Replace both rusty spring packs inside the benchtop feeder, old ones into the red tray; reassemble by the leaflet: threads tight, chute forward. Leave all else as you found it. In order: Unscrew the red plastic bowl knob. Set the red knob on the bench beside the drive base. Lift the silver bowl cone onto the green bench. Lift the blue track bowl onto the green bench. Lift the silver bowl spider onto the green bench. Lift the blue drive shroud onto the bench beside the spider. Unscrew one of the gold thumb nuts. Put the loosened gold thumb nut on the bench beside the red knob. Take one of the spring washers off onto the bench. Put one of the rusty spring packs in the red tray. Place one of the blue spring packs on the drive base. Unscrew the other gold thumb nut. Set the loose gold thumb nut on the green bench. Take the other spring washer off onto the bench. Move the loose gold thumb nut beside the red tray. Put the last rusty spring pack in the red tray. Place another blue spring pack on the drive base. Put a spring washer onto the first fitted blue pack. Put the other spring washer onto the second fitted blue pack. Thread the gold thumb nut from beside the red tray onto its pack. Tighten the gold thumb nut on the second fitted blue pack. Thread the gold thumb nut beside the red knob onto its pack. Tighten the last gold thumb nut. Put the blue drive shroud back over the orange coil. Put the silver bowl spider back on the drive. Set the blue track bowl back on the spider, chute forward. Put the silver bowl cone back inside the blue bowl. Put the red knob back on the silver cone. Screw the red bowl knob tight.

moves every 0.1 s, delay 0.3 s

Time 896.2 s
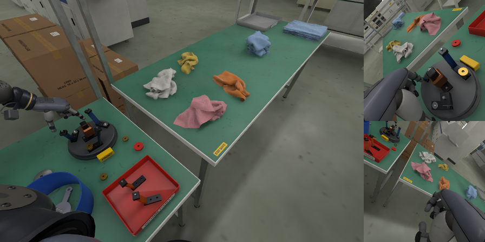C548 R608572285501600500444500583012t517528607i517566607m506544574r490540566l478539559e633546192 L388617356502600498417500444063t515506624i515401626m506456574r490460566l479461559e369535275 E520548

L534509463493512496500t500487500i500512500
L534515464493512496500t500487500i500511500
L534520465493512497500t500488500i500511500
L532524466493511497500t500499500i500501500
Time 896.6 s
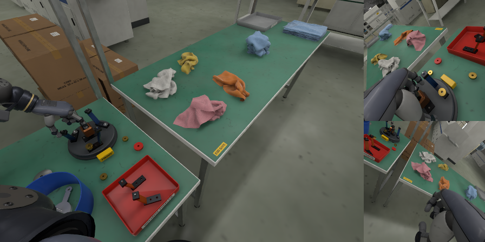C548 R608572285501600500444500583012t517528607i517566607m506544574r490540566l478539559e632546192 L402615340505599488409500459043t515493624i515414626m506456574r490460566l479461559e369528271 E520548

L531527468493511497500t500496500i501506500m500500498r500500498l500500499
L529531470493510498500t500498500i500505500m500501500r501500500l501500500
L525534474494509499500i500505500m500500501r500500501
L518533481496506499500t500501500i500501500r500500501l500500501
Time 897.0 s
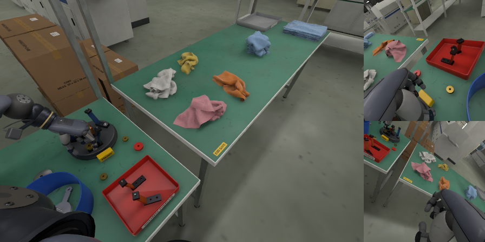C548 R608572285501600500444500583012t517528607i517566607m506544574r490540566l478539559e632546192 L416625325506597477403500475032t515485624i515421626m506456574r490460566l479461559e369532274 E520548

L512529488498504499500t500495499i500505499m500500499r500500499l500500499
L505517494t500497500i500501500m499500500r500499500l500500501
Li500504500r500500499l501500500
L500500500i500498500m500500501r500500501l500500501
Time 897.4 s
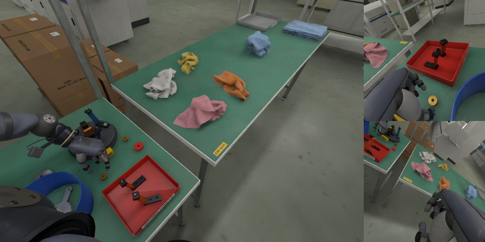C548 R608572285501600500444500583012t517528607i517566607m506544574r490540566l478539559e632546191 L425639316505595470401501485026t515482624i515427626m506456574r490460566l479461559e369541279 E520548

hold
L500501500
L500508501
L500515501499500501500
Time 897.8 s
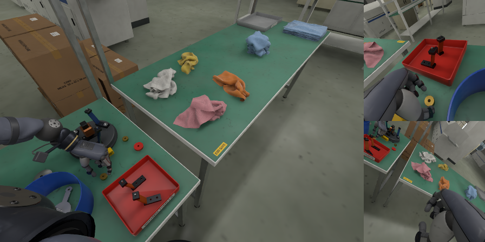C548 R608572285501600500444500583012t517528607i517566607m506544574r490540566l478539559e632546192 L425640315505595470401501485023t515480624i515427625m506457574r490460566l479461560e370542280 E520548

L500515500
L500510500
L499505500
L500502499
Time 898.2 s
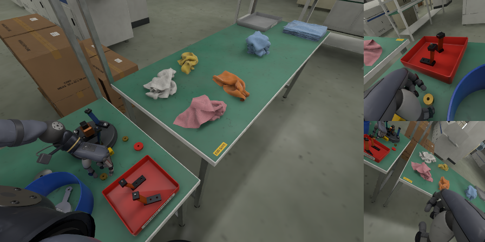C548 R608572285501600500444500583012t517528607i517566607m506544574r490540566l478539559e633546191 L425645315504595469401500485023t515480624i515427625m506457574r490460566l479461560e370545281 E520548

hold
Lt500496500i500503500
Lt500495500i500504500
Li500504500
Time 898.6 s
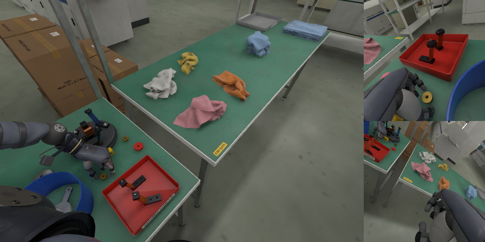C548 R608572285501600500444500583012t517528607i517566607m506544574r490540566l478539559e632546192 L425646315504595469401500485023t515480624i515427625m506457574r490460566l479461560e370546282 E520548

Lt500495500i500504500
Lt499496500i499504500
Lt499496500i499504500
Lt499495500i500505500
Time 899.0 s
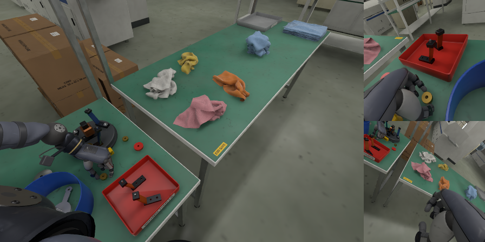C548 R608572285501600500444500583012t517528607i517566607m506544574r490540566l478539559e632546192 L425646315504595469401499485017t516475624i515431625m506457574r490460566l479461560e370546282 E520548

Lt499495500i500505500
Lt499499500i500501500
Lt500493498i501507498m500500499r500500499l500500499
Lt501486496i502513496m500500497r500500497l501500497
